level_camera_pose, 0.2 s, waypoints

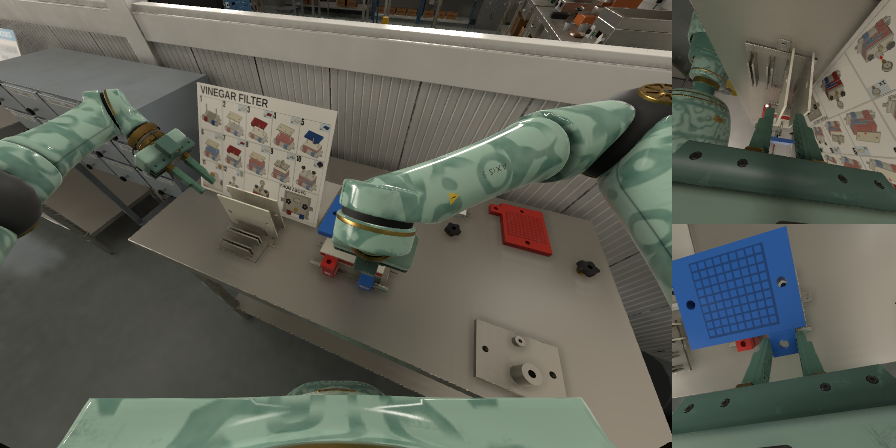R 67 363 208, 13 94 32, 93 0 -37, 31. L -317 367 409, 66 70 -26, 38 -2 92, 26. Base. Head 0 52. Camera 511, 0 79 61, 100 0 0
R517591302513594532593500463031 L421592352566570474538498592026 B500500500 E500500

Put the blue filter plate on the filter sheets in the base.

R517592302513593533593501462021
